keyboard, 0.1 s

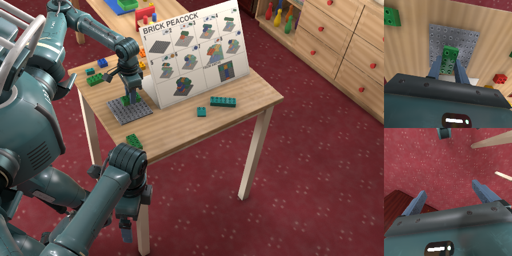R -90 864 508, 0 100 0, 10 0 99, 110. L -160 1014 1072, 0 100 0, -47 0 88, 31. Base. Camera 1077, 4 74 68, 100 -6 0

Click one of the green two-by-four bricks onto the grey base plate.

L> a7 f4 w9 q1 x31
